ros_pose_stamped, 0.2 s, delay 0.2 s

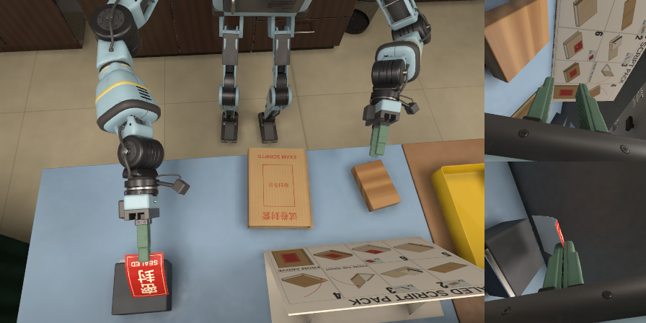R 870 -288 185, 95 6 -30, 30 3 95, 0. L 608 264 120, 92 -19 -35, 34 -7 94, 30. Base. Camera 983 -119 882, -42 4 -91, 2 100 3
right_pose: {position: {x: 0.8700, y: -0.2884, z: 0.1848}, orientation: {x: 0.550, y: 0.588, z: 0.429, w: 0.409}}
right_gripper: {position: 0.0000}
left_pose: {position: {x: 0.6081, y: 0.2639, z: 0.1201}, orientation: {x: 0.635, y: 0.520, z: 0.361, w: 0.443}}
left_gripper: {position: 0.0300}
base: {forward: 0.0000, left: 0.0000, turn_left: 0.000}

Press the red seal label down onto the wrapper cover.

right_pose: {position: {x: 0.8196, y: -0.2114, z: 0.1870}, orientation: {x: 0.554, y: 0.578, z: 0.432, w: 0.415}}
left_pose: {position: {x: 0.6080, y: 0.2638, z: 0.1201}, orientation: {x: 0.635, y: 0.520, z: 0.361, w: 0.443}}
base: {forward: -0.0001, left: 0.0000, turn_left: 0.000}
